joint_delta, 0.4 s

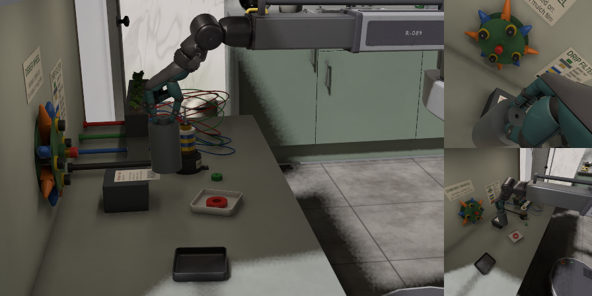R joints -8 93 232 -16 -60 27, 862 90 1042, -1 0 -100, 97 -25 -1, 23, tips 16 27 122, 24 64 123, 6 67 123, -8 28 65, -17 31 57. Torso joints 705. Camera 906 1580 1486, -12 -94 -33, -99 13 -2

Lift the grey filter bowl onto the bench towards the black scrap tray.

R431457542453521592485t502525490i498487497m500485494r500500499l501500501
